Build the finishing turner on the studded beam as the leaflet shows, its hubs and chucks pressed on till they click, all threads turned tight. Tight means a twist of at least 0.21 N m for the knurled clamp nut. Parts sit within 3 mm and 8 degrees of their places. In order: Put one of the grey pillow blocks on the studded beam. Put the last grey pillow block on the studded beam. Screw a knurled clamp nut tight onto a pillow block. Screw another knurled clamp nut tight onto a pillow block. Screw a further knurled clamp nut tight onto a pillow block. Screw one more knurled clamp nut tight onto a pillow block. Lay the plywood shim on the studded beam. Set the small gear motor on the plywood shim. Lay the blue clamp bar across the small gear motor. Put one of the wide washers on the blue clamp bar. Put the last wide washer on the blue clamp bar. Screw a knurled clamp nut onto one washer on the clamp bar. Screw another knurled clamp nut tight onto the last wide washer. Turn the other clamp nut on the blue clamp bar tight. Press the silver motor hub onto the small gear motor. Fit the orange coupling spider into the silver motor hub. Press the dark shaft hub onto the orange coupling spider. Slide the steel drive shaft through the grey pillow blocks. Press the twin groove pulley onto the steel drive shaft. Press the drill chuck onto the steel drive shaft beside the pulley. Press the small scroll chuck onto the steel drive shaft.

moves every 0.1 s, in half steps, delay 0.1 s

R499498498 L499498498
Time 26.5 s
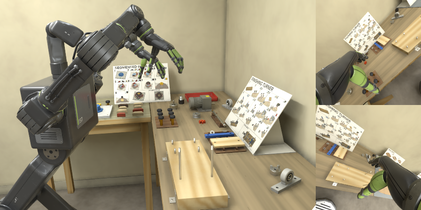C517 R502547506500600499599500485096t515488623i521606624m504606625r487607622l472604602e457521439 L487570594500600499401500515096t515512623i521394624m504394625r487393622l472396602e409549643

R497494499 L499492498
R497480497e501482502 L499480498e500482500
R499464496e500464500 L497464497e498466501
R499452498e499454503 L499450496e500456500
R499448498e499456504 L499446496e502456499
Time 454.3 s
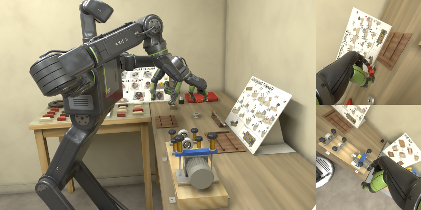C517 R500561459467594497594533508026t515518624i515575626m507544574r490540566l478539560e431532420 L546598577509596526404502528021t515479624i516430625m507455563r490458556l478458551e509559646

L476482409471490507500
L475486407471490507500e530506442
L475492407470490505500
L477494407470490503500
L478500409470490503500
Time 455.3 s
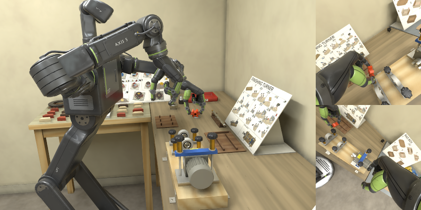C517 R500561459467594497594533508026t515518624i515575626m507544574r490540566l478539560e431532420 L534597526500596474400502508021t515479624i516430625m507455563r490458556l478458551e519569615

L476530415468490499500
L476536417470490499500
L478542423470490499500
L480550431472492498500t503479495
L481558441477494499500e472550465
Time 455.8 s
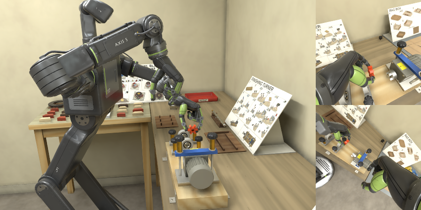C517 R500561459467594497594533508026t515518624i515575626m507544574r490540566l478539560e432532420 L528607499504584446400503497021t515479624i516430625m507455563r490458556l478458551e514586597

L485564452483494499500e473544469
L490560468489496497500e476536478
L493552483
L496536493
L497522499
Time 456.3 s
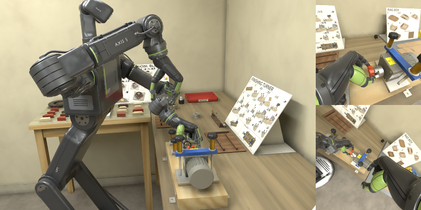C517 R500561459467594497594533508026t515518624i515575626m507544574r490540566l478539560e432532420 L525622488507577437400503493021t516479624i516431625m507455563r490458556l478458551e509594592

hold
L499500503
hold
hold
L500498500
L501500497503502501500
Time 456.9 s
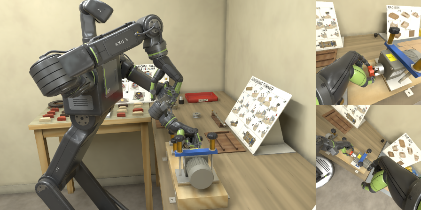C517 R500561459467594497594533508026t515518624i515575626m507544574r490540566l478539560e432532420 L525625487507577437400503493021t516479624i516431625m507455563r490458556l478458551e508595591

L500500494
L501498491
L500496492
L500496492
L499498490
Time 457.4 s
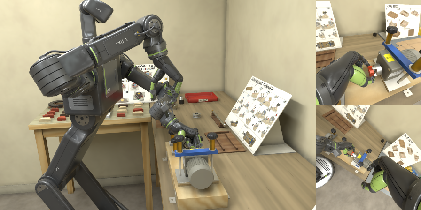C517 R500561459467594497594533508026t515518624i515575626m507544574r490540566l478539560e432532420 L525625485506578438400502494021t516479624i516431625m507455563r490458556l478458551e508595589

L499498490
L500498492
L500498494
L499498496
L499498496
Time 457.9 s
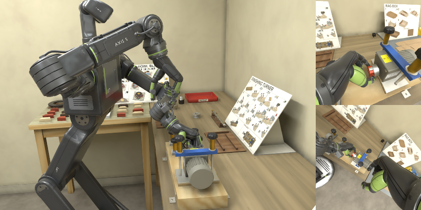C517 R500561459467594497594533508026t515518624i515575626m507544574r490540566l478539560e432532420 L526625483506578438400502494021t515479624i515431625m507455563r490458556l478458551e507595586

hold
L498498501
hold
hold
hold
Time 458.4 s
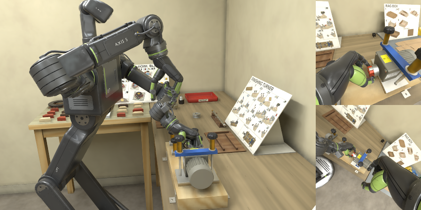C517 R500561459467594497594533508026t515518624i515575626m507544574r490540566l478539560e432532420 L526625483506578438400502494021t515479624i515430625m507455563r490458556l478458551e507595587

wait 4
L498498501t502482496i502516496
L499498503t501492499i501507499
Lt500501500i500499500
Lt500503500i500497500
Lt500504500i500496500
L497496503t500509500i500490500m500501504r500500503l500501503
L497492505t500506500m500502507r500501504
L499486509i500495500m500502507r501503504l501502505
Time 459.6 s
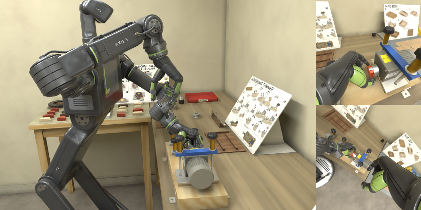C517 R500561459467594497594533508026t515518624i515575626m507544574r490540566l478539560e432532420 L525625483506578438400503494033t515487625i515422626m507456565r490458558l478459552e507595587

L497468516m500500506r500501505l501501503
L496454520m500499504r500501505l500500503
L498456521t500499500m500499503r500500504l500500502
L497468518t500499500
L497482509r500500501l501500501
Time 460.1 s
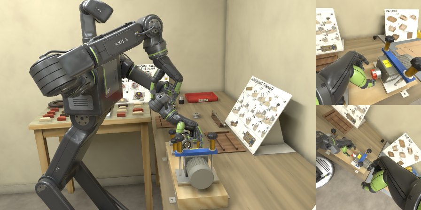C517 R500561459467594497594533508026t515518624i515575626m507544574r490540566l478539560e432532420 L525616487506578438400503494035t515488624i515419626m507457573r490460565l478460558e509593589

Lr500500501l501500501
hold
Ll500501501
L499494503t500501500i500499500
L499482503e507486496
L499466503
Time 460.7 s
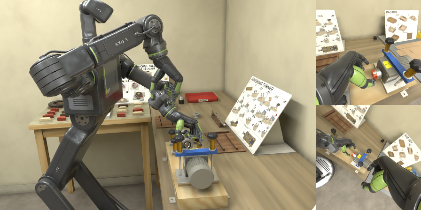C517 R500561459467594497594533508026t515518624i515575626m507544574r490540566l478539560e432532420 L525614487506578438400503494035t515488624i515419626m507456574r490460566l479461559e510592590

L499442503i500499500
L497422503
L497410503e517454482
L498406501e519448479
L499408503e514452479
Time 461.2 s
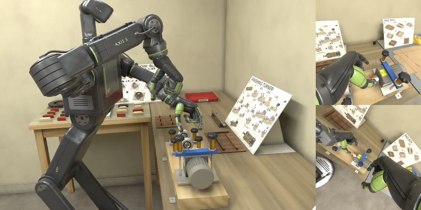C517 R500561459467594497594533508026t515518624i515575626m507544574r490540566l478539560e432532420 L525596487506578438400503494036t515488625i515418626m507456574r490460566l478461559e513584587

L499416503e510456480
L499428503e509458482
L499444503
L499466503
L499482503
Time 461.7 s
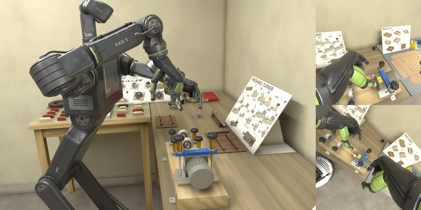C517 R500562459467594497594533508026t515518624i515575626m507544574r490540566l478539560e432532420 L525577487506578438400503494036t515488625i515418626m507456574r490460566l478461559e516572583

hold
L499496503
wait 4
L499498504
hold
hold
hold
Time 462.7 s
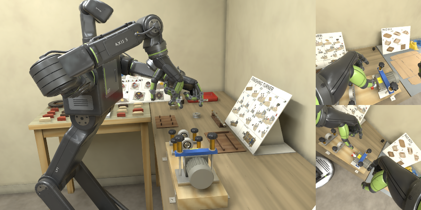C517 R500561459467594497594533508026t515518624i515575626m507544574r490540566l478539560e432532420 L525576487506578438400503494036t515488625i515418626m507456574r490460566l478461559e517571583

B502499497
B509496488
B519491474
B529485460
B537481449
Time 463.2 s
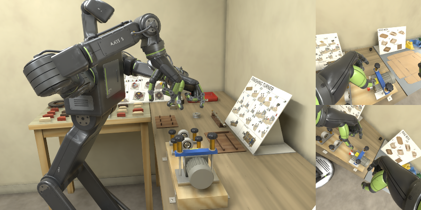C517 R498561449467594499594533501026t515518624i515575626m507544574r490540566l478539560e429532415 L526575476501578437400503502036t515488625i515418626m507456574r490460566l478461559e525571570

B543477441
B548475434
B550473431
B550473431
B548474433
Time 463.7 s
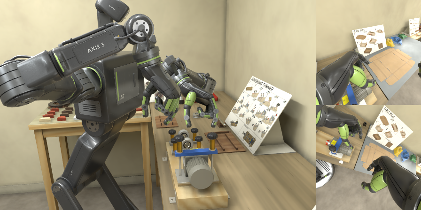C517 R494562415467594507592533480026t515518624i515575626m507544574r490540566l478539560e419532400 L526576435487578439403503524036t515488625i515418626m507456574r490460566l478461559e544571534

L495496506 B544476438
B538479446
B532484456
B523489468
B513493481
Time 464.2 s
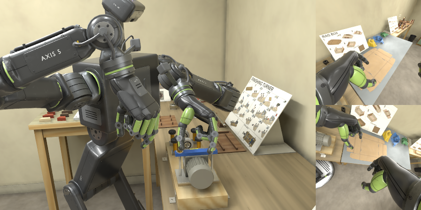C517 R481562386470594514586533462026t515518624i515575626m507544574r490540566l478539560e404532387 L517576399475578443410503543036t515488625i515418626m507456574r490460566l478461559e556571490

hold
hold
hold
hold
hold
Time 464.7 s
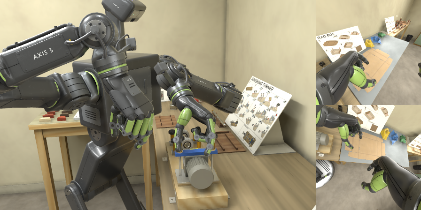C517 R479561386470594513586533460026t515518624i515575626m507544574r490540566l478539560e401532385 L516575398474578443411503545036t515488625i515418626m507456574r490460566l478461559e556571484

hold
hold
hold
hold
hold
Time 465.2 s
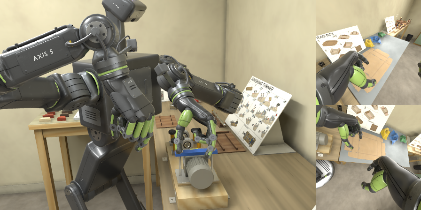C517 R480561385470594514585533460026t515518624i515575626m507544574r490540566l478539560e402532385 L516576397474578443411503545036t515488625i515418626m507456574r490460566l478461559e556571483

L511494507502500499500
L526492511506500498500
L548488519511504494500
L567488527518506490500
L579490530523508486500
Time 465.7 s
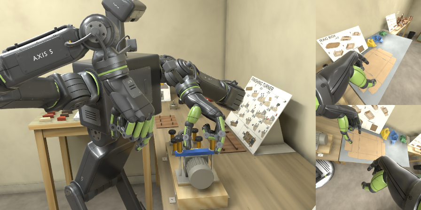C517 R480561385470594514585533460026t515518624i515575626m507544574r490540566l478539560e402532385 L526574400476584451412503547036t515488625i515418626m507456574r490460566l478461559e561569488

L583494531525510486500
L585498532526512483500e535468537
L584502532526512483500e530470535
L586504534526512483500e525474532
L586506534526512481500e523476533
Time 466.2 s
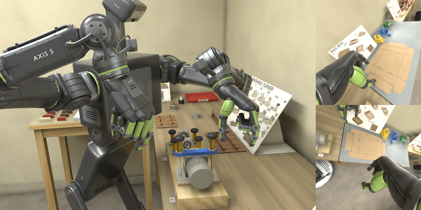C517 R480561385470594514585533460026t515518624i515575626m507544574r490540566l478539560e402532385 L549575409485596475418502558036t515488625i515418626m507456574r490460566l478461559e570561498

L588510533526510481500
L588510533526510481500
L586516534525512480500
L588518533524512478500
L587522536524512478500
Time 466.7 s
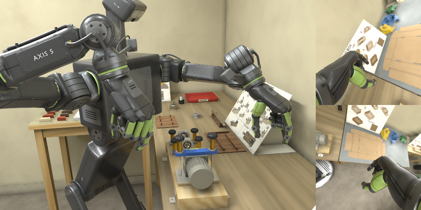C517 R480561385470594514585533460026t515518624i515575626m507544574r490540566l478539560e401532385 L572579418501600498425502566036t515488625i515418626m507456574r490460566l478461559e574557504

L587526536524512478500
L584530534524512476500
L584534534524512476500e508496520
L579540532522512476500e508498518
L577542530519512475500
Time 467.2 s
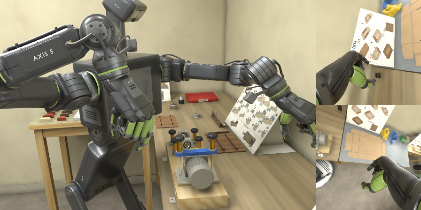C517 R480562385470594514585533460026t515518624i515575626m507544574r490540566l478539560e401533385 L598589428525594521434501575036t515488625i515418626m507456574r490460566l478461559e577556512

L575548531519512475500
L570554530519512475500
L565562528519512473500
L563570526519512473500
L554576525519512473500
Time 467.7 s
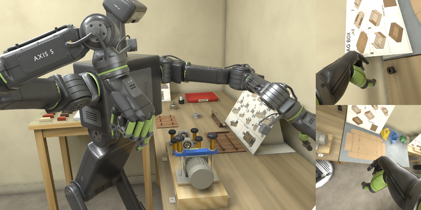C517 R480561385470594514585533460026t515518624i515575626m507544574r490540566l478539560e402533385 L617603435547582533442501582036t515488625i515418626m507456574r490460566l478461559e578560515

L545582522517512474500e494534500
L532582515513512475500e491534492
L523578512512510477500
L513568508509508482500
L506550505507506487500
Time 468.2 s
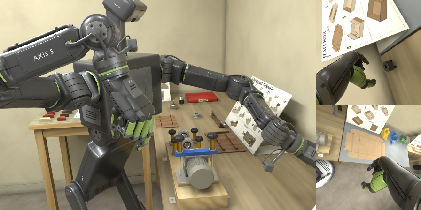C517 R480562385470594514585533460026t515518624i515575626m507544574r490540566l478539560e401532385 L629626440568562538451500587036t515488625i515418626m507456574r490460566l478461559e576572515

L501534504503504491500
L501522504
L501508504499500498500
hold
hold
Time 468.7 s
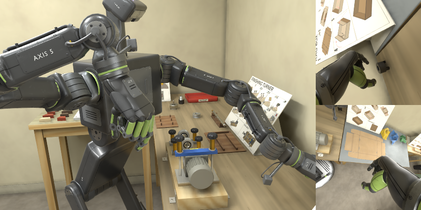C517 R480561385470594514585533460026t515518624i515575626m507544574r490540566l478539560e401532385 L629631440572558538452501588036t515488625i515418626m507456574r490460566l478461559e574575514

hold
L499498503
L498498501
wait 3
L499504503
L499512503
L501524502
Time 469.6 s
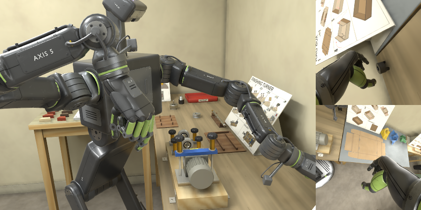C517 R480561385470594514585533460026t515518624i515575626m507544574r490540566l478539560e401532385 L629632440572558538452501588036t515488625i515418626m507456574r490460566l478461559e574576513

L501532504
L499536504
L499534504
L499522503
L501512502
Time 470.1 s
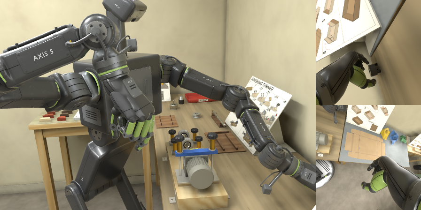C517 R480561385470594514585533460026t515518624i515575626m507544574r490540566l478539560e401532385 L629641440572558539452501588036t515488625i515418626m507456574r490460566l478461559e572580512

hold
hold
L499498503
Lt500488500i500512500
hold
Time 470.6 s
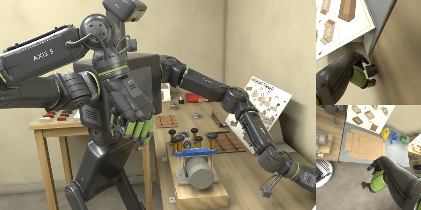C517 R480561385470594514585533460026t515518624i515575626m507544574r490540566l478539560e401532385 L629643440572558538452501588036t515488625i515418626m507456574r490460566l478461559e571581511

Lt500489500i500512500
Lt500501500i500503500
Lt501493498i501510498m500500499r500500499
Lt502482495i503519494m500500497r500500497l501500498
Lt502474493i503525492
Lt502475493m500500497r500500497l501499497
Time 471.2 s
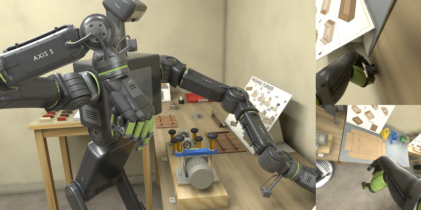C517 R480561385470594514585533460026t515518624i515575626m507544574r490540566l478539560e401532385 L629643440572558538452501588021t515479624i515430625m507456572r490460565l479461559e571581511

L499494503t502474493i504524493m500500497r500500497
L499488503m500500497r500500497l500500498
L499472503497500503500i504525492m500500497r500500497l500500498e510482505
L499452503495498506500e516470510
L496432501493494511500m500500497r500499497l500499498e517462515
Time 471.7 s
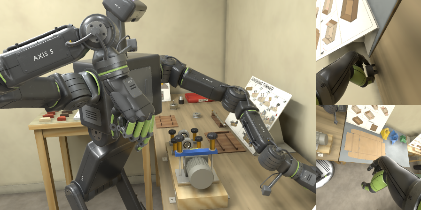C517 R480561385470594514585533460026t515518624i515575626m507544574r490540566l478539560e401532385 L629640440571559538452501588020t515478624i516430625m507456568r490460560l479460555e572580512

L492416500489492518500e520456517
L487408498486490523500m500500497l500499498
L480406496483488526500m500499498r500499498l500499498
L471410494483488526500
L467416494483488526500
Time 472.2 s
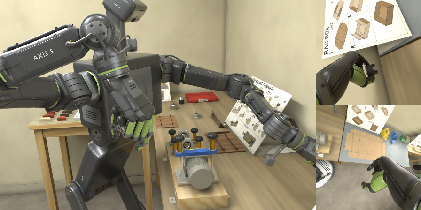C517 R480561385470594514585533460026t515518624i515575626m507544574r490540566l478539560e401532385 L625619438557575535446502584020t515478624i515431625m507456563r490459557l478459552e577568517

L460422492482488524500r499498499e506462500
L453426490481488525500e504468501
L448432489480490523500e503478495
L446436488480490523500e501482496
L439442488482488522500e499484496
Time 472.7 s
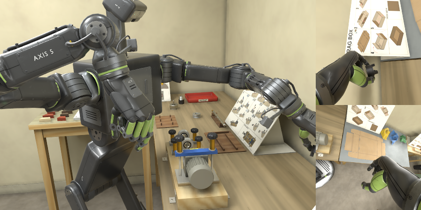C517 R480561385470594514585533460026t515518624i515575626m507544574r490540566l478539560e401532385 L613599435534591525437503578020t515478624i515431625m507455563r490457556l478458551e579560519

L437448486480488523500e499484490
L434454485479488521500
L431456486479490521500
L429458487477490522500
L426466485477488522500
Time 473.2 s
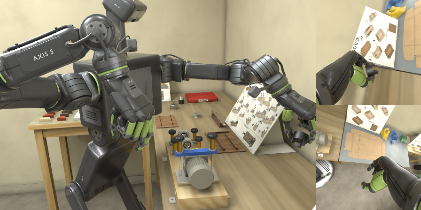C517 R480561385470594514585533460026t515518624i515575626m507544574r490540566l478539560e401532385 L592584429511599507428503570020t515478624i515431625m507455563r490457556l478458551e579557517

L424470484477488520500
L422472485477490520500
L420474485475490520500
L417478484475488520500
L417482484474488519500e492512480
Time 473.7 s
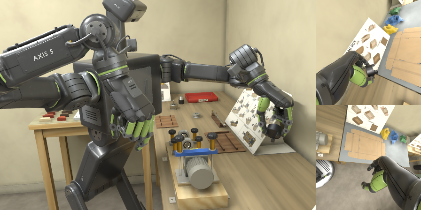C517 R480561385470594514585533460026t515518624i515575626m507544574r490540566l478539560e401532385 L572577424494599487421504562020t515478624i515431625m507455563r490457556l478458551e578559515

L417486484474488517500e492514482
L417490484474490517500
L415494483474490517500
L417498484474490517500
L420504485475490514500
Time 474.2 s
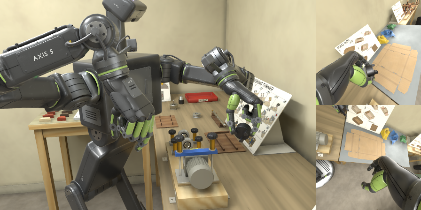C517 R480561385470594514585533460026t515518624i515575626m507544574r490540566l478539560e401532385 L546574417480589459414504551020t515478624i515431625m507455563r490457556l478458551e574566506

L434506489480492510500
L453506492488496508500
L474506496493498504500
hold
L499498504
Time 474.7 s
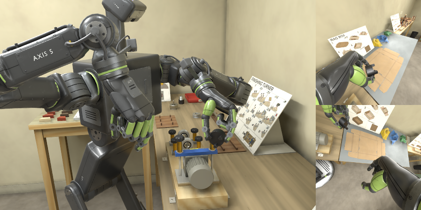C517 R480561385470594514585533460026t515518624i515575626m507544574r490540566l478539560e402532385 L533576414477581447411504545020t515478624i515431625m507455563r490457556l478458551e570571501

hold
hold
hold
B499500501
B495500508
B486501520
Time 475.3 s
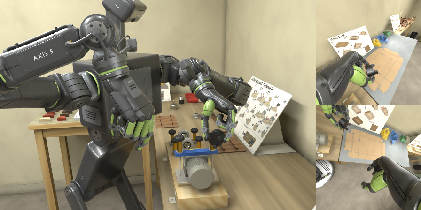C517 R480561385470594514586533460026t515518624i515575626m507544574r490540566l478539560e402532385 L533576414477581447411504545020t515478624i515431625m507455563r490457556l478458551e570571501

B475501534
B465501548
B458501558
B453500566
B449500570
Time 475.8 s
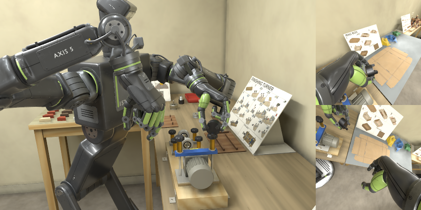C517 R486561399468594509590533473026t515518624i515575626m507544574r490540566l478539560e408532388 L534576436484581444405504532020t515478624i515431625m507455563r490457556l478458551e558571527

B449500571
B450500570
B454500565
B459500557
B467500546
